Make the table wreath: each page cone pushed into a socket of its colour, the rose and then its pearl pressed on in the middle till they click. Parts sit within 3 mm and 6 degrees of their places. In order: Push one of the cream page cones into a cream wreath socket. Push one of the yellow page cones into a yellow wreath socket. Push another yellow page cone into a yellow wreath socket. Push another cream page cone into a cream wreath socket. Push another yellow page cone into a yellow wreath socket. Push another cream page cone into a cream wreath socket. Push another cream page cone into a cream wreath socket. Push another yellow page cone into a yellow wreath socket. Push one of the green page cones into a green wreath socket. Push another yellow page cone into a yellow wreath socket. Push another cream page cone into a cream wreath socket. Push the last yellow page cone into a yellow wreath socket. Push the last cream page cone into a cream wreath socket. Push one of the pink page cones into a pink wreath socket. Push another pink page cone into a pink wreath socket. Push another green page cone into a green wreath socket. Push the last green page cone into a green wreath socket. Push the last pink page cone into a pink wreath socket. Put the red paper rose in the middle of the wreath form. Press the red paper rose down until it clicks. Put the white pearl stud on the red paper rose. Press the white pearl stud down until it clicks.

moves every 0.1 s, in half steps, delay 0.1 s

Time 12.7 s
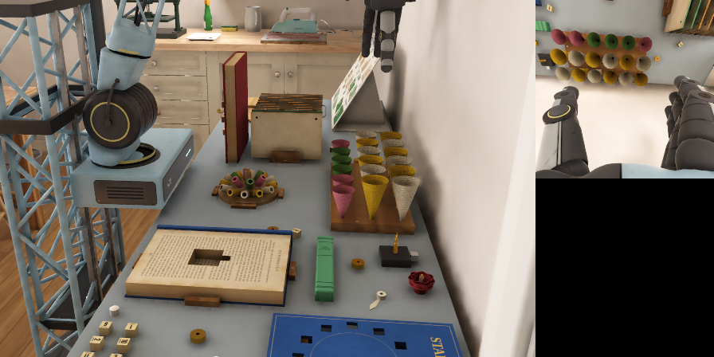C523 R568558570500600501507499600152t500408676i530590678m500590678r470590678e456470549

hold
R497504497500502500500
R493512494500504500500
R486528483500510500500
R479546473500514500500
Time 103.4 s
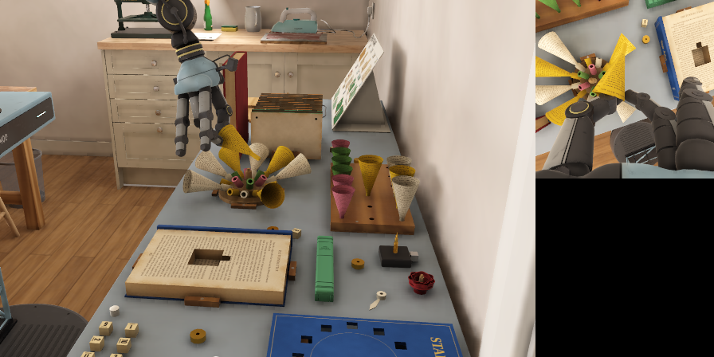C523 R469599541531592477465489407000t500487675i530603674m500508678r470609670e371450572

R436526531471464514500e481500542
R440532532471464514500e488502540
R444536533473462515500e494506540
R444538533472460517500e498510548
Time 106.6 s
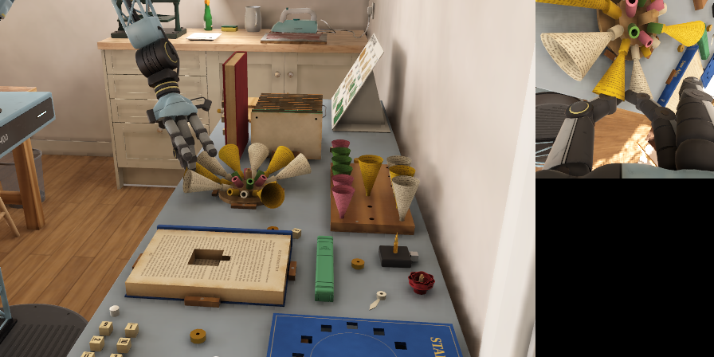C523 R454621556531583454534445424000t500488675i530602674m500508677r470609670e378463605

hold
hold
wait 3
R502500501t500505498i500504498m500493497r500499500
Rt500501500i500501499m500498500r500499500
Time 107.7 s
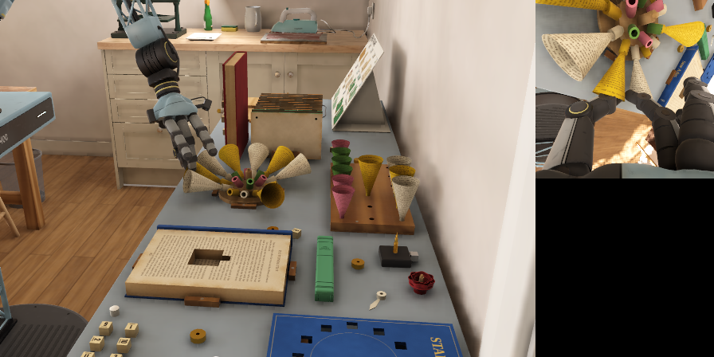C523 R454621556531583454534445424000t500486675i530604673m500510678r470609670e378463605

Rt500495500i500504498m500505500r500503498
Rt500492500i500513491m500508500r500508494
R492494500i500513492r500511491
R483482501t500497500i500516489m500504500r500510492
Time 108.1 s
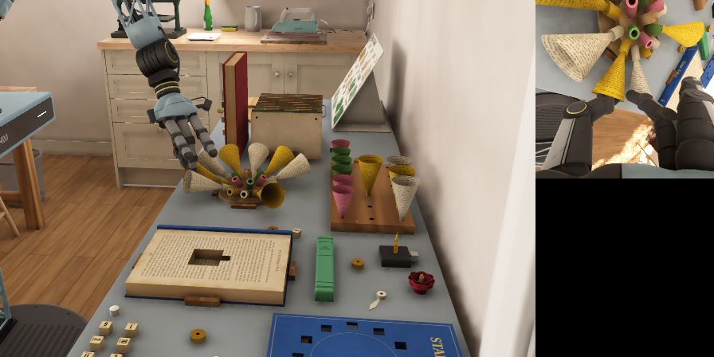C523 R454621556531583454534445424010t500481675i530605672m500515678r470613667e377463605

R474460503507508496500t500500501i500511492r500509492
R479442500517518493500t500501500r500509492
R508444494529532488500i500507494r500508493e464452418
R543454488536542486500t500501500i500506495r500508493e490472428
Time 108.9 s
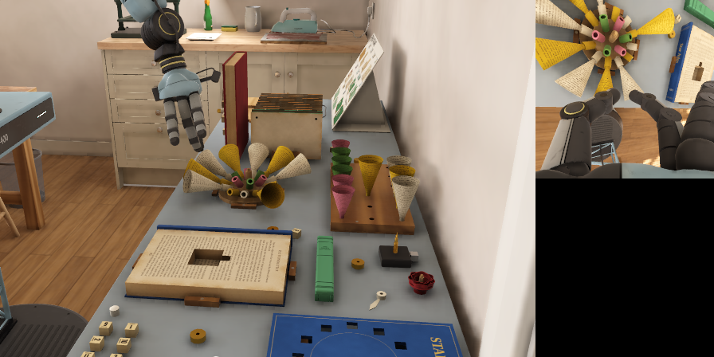C523 R462606555529592472493473404014t500480676i530623659m500517678r470624658e372453583

R575494487532544491500i500502498e545516470
R579494486536546492500e550520473
R586498486537548494500e557524471
R592500486537550494500i500503497e562528460
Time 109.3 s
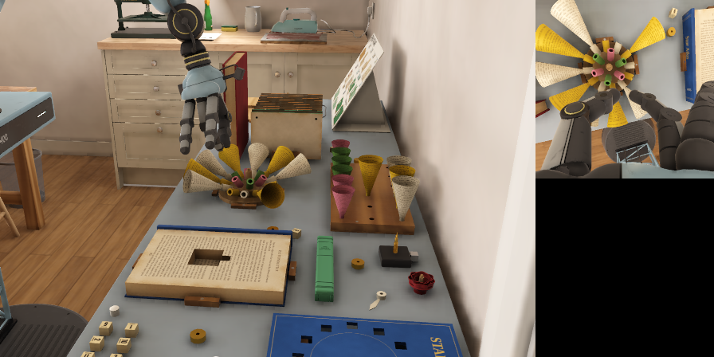C523 R478604553527595485461496408014t500480676i530623659m500517678r470625657e383457578

R599502482540558497500
R610502481544564499500
R623506478549568502500
R630510478551570505500
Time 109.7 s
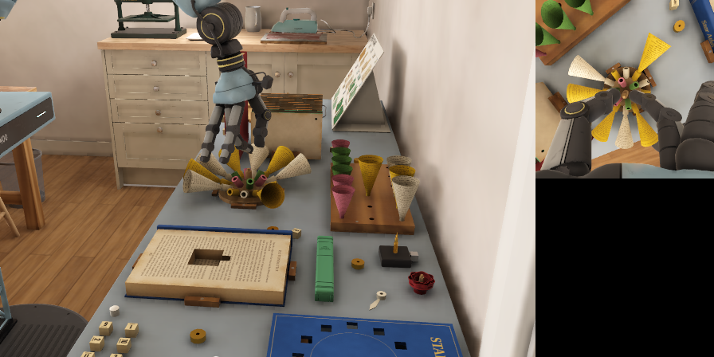C523 R499605550525597502428520433014t500480676i530622659m500517678r470625657e399466569

R633514473552570509500
R631520474551568511500
R616522474545558511500
R593522476537546509500
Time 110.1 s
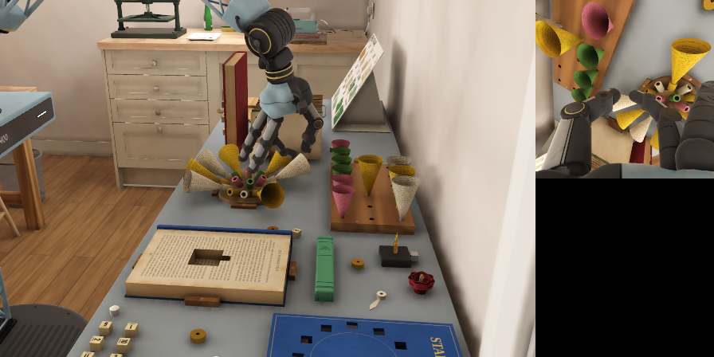C523 R528608545524594526405527488014t500480676i530622659m500517678r470625657e418484559

R566518482527532506500
R543514490518520503500
R520508496510510501500
hold
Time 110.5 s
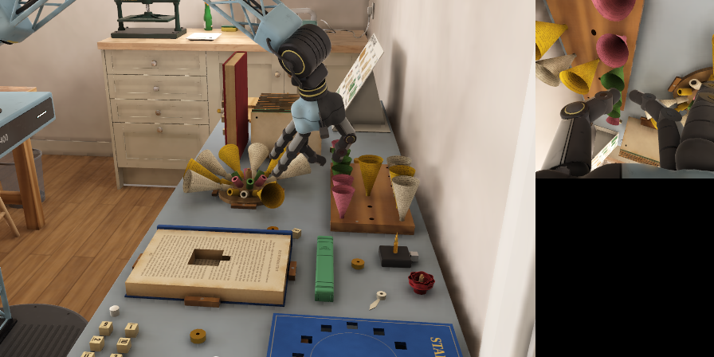C523 R539610543525590535403524507014t500480676i530622659m500517678r470625657e426494552

hold
hold
hold
R500500500
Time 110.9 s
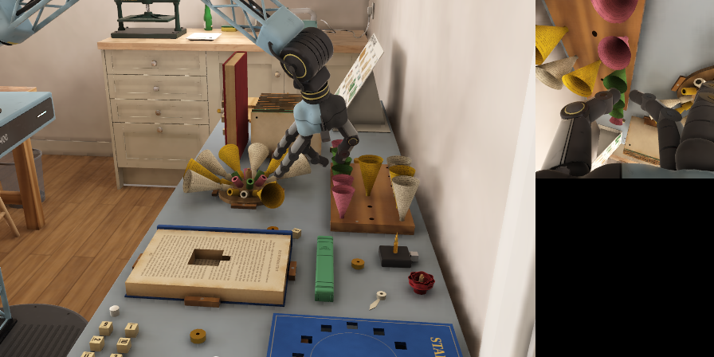C523 R538610542525590535403524508014t500480676i530622659m500517678r470625657e425493552

R500502500
R502512501501500498500
R504522501
R504528501
R504526501t500503500i500502498m500498500
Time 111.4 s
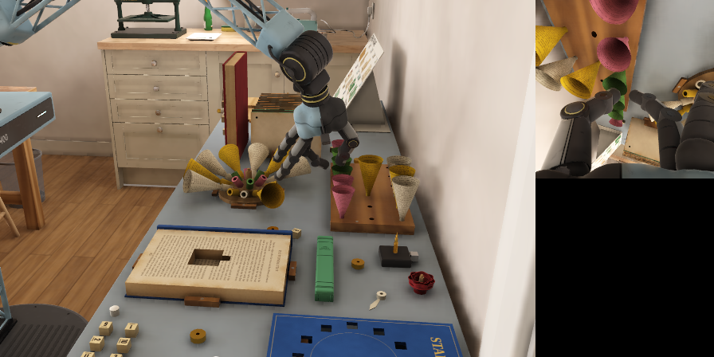C523 R539613542526590535403525508014t500480676i530622659m500517678r470625657e427495551

R504520501t500505500m500496500
R502512499t500505500m500496500
R502506501t500505500i500503497m500495500
R500502500t500505500m500495500
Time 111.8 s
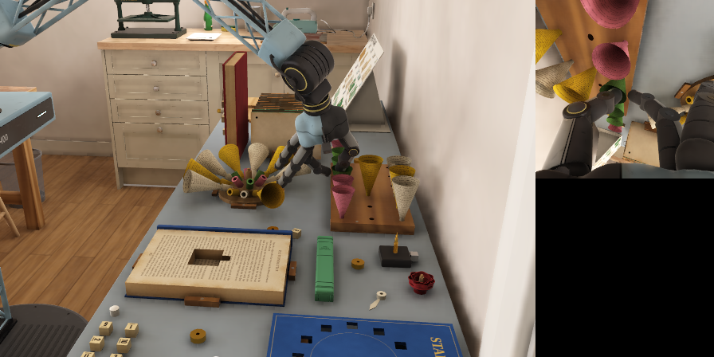C523 R540617542526590535403525508006t500485676i530621660m500514678r470625657e428497551

Rt500505500m500495500
Rt500505500m500495500
Rt500501499m500498499
R500496500t500503498i500502498m500493497r500497503
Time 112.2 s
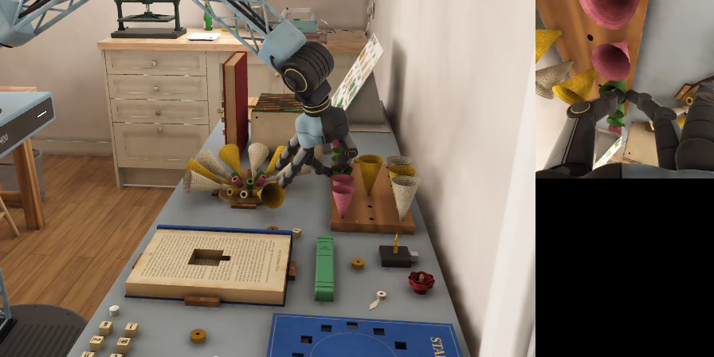C523 R540617543526590535403525508000t500488676i530621660m500511679r470625657e428497551

R500486500t500506497i500498502m500489495r500493506
R496466501499496498500t500507497i500494505m500489495r500493506
R484442504495490496500t500508497i500492506m500489495r500492506
R462430514488474492500i500492506r500492506
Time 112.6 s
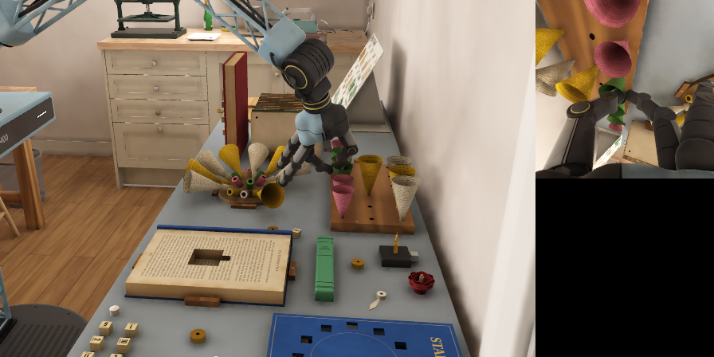C523 R539613543526590535404526506000t500488676i530617663m500509678r470619662e425493552

R428436533475448486500i500493505r500492506
R398452547464424481500i500494504r500492505
R383468555458410479500r500492505
R380482554455406482500i500496502r500492505
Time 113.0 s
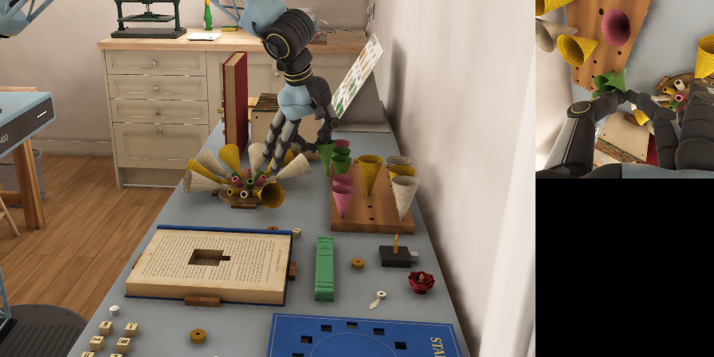C523 R521601550524593526417534456000t500489676i530608670m500509678r470608670e410475558

R380492554456404487500i500497502r500492505
R380496552455404491500i500496502r500492504
R382500546456404495500i500496502r500495502
R385506541454406499500
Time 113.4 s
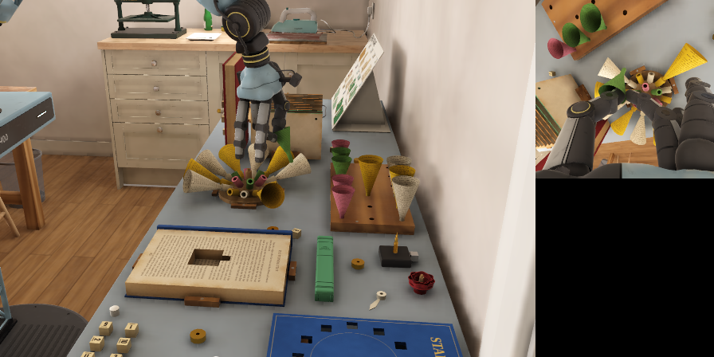C523 R500600559521597513459521411000t500489676i530604672m500509678r470599674e393461565

R389512529453406505500i500497502r500496501
R397518517453414509500i500496502
R415522499455428512500
R434522489461444511500i500499500r500499501
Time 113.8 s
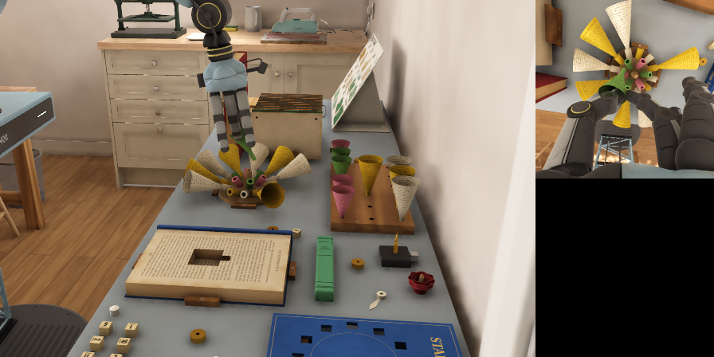C523 R478603564517598493519490402000t500489676i530600675m500509678r470595676e382456573

R458518487472462510500i500499500
R474512488483480507500
R490506493493492504500i500497501
hold
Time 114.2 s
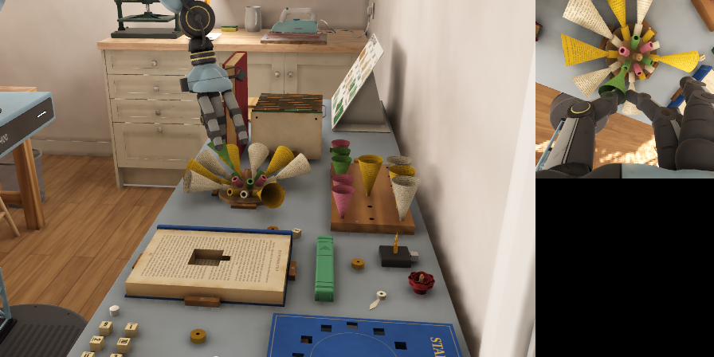C523 R470606561515597480542476413000t500489676i530598675m500509678r470595676e380456578

hold
hold
R500502500498500499500
R498504499499500496500
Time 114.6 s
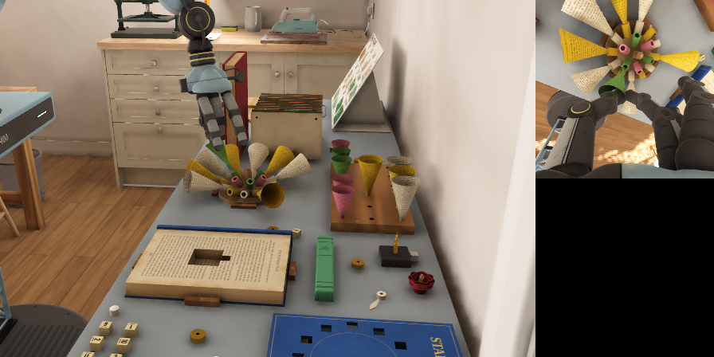C523 R470606561515597480542475413000t500489676i530596676m500509678r470594676e380456578

R497508497500498494500
R499508496
R505508497
R507508498
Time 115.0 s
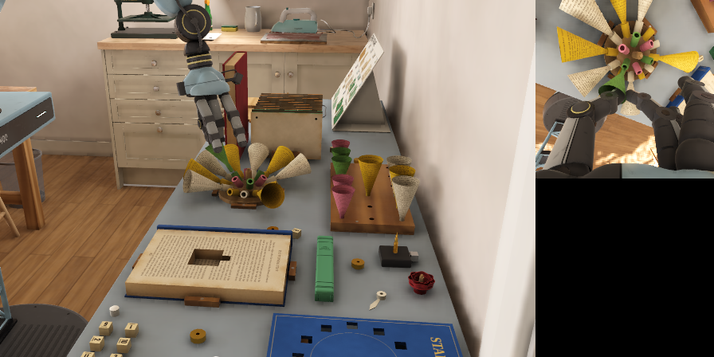C523 R470608560518596480542474413000t500489676i530596676m500509678r470594676e380456579

R507510498
R505510497
R507510498
R507510496
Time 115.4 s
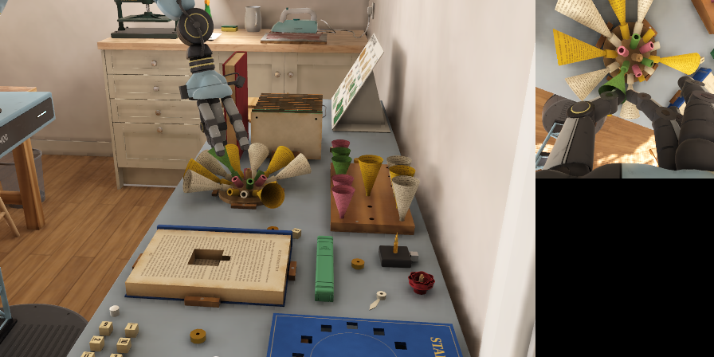C523 R471610560518596480542474413000t500489676i530596676m500509678r470594676e383457579

R507510496
R506510495
R505508497
R505508497
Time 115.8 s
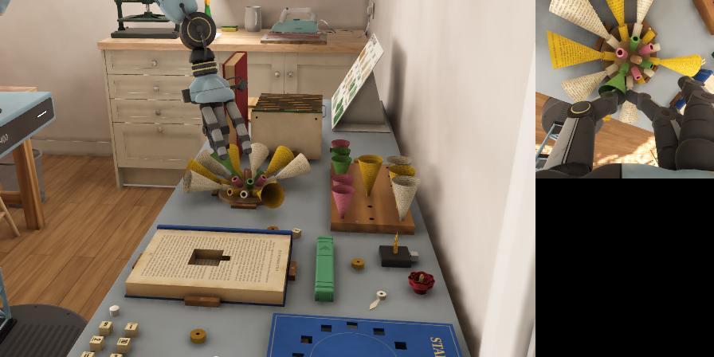C523 R473612559518596480542474413000t500489676i530596676m500509678r470594676e385458579

R505508497
R502506499
hold
R500500500
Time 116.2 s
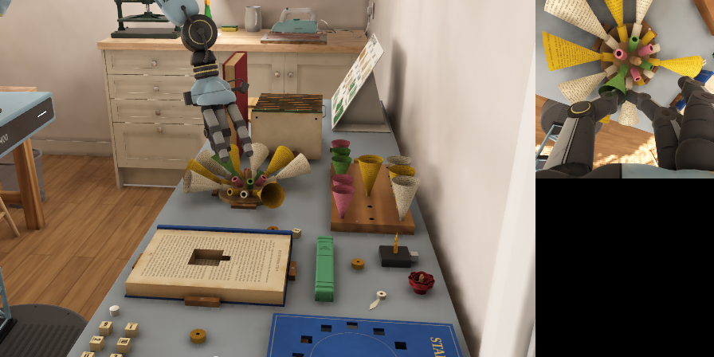C523 R473613559518596480542474413000t500489676i530596676m500510678r470594676e386459579

hold
hold
R500500500
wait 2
Rt500504498i500499500m500493497
R502502501t500501500i500499500m500499500
Rt500499500i500501500m500501500
Ri500501500
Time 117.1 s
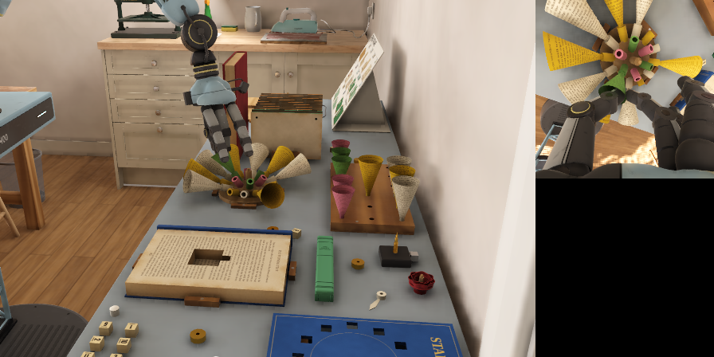C523 R474613559518596480542474413000t500489676i530594676m500510678r470594676e386459580

Rt500499500m500501500
Rt500498500
Rt500495500m500504500
R498498499t500493500i500513493m500506500r500514493
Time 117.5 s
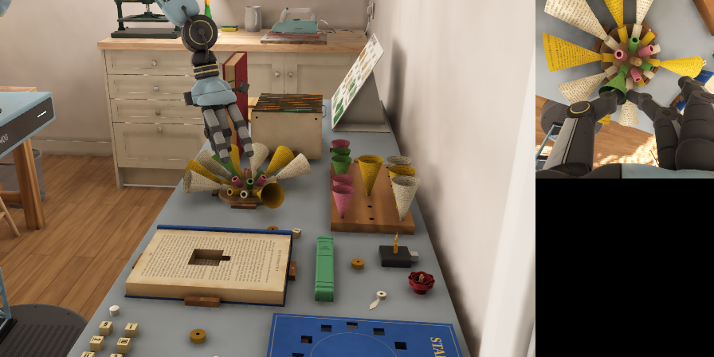C523 R474613559518596480542474413001t500487676i530596676m500512678r470594676e386459580

R496488501i500518489r500517491
R493474502500502500500i500522486m500503500r500517490
R502452501507512498500i500516489r500515489
R517438499516526494500i500511492r500514489
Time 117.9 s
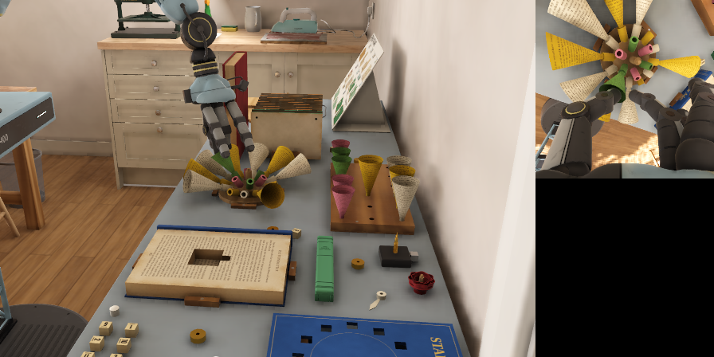C523 R473608560518596480540475412013t500481676i530617663m500517678r470613666e383457578

R550446488527544493500i500507495r500511491
R579466482536558492500
R602484474543570494500i500502498
R616490468549578496500r500502499
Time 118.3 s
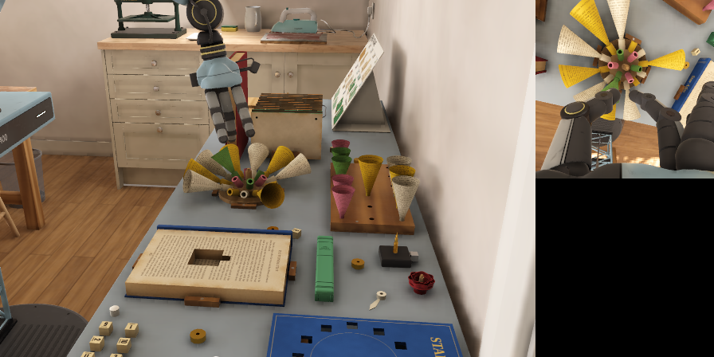C523 R484600558518598493510491401013t500481676i530623658m500517678r470623658e386458569

R625496464552582501500i500502498
R634502465555586506500i500504496
R636506464555588510500i500504496
R636508464556586517500
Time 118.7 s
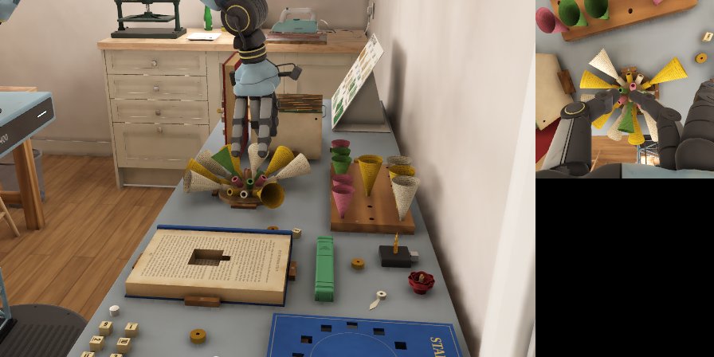C523 R512599551519596521447528420013t500480676i530622659m500517678r470625657e405470558

R632512464554580520500i500504496
R623514466551572524500i500503497
R612516469547566524500
R602518472543560525500
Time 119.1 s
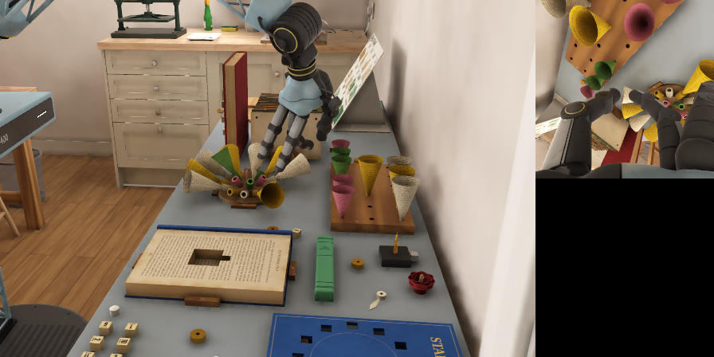C523 R534600545519589541414535463013t500480676i530622660m500517678r470625657e424492547

R593522476540554527500
R573520480531542522500
R550516486523528515500i500503497
R525508495512514508500
